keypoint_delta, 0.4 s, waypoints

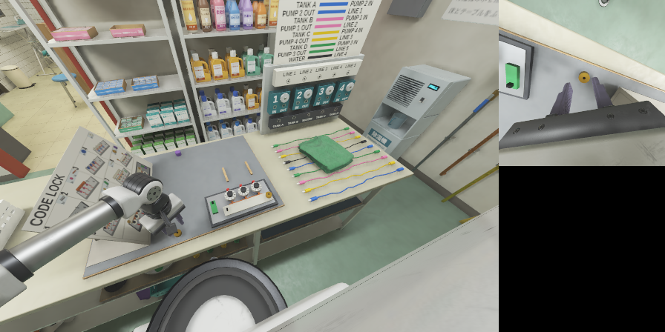R -253 553 233, 1 100 0, -57 0 -82, 38. Base. Camera 629, 0 73 68, 100 0 0

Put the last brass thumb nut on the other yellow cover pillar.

R495546499497500501501500499 B500500500
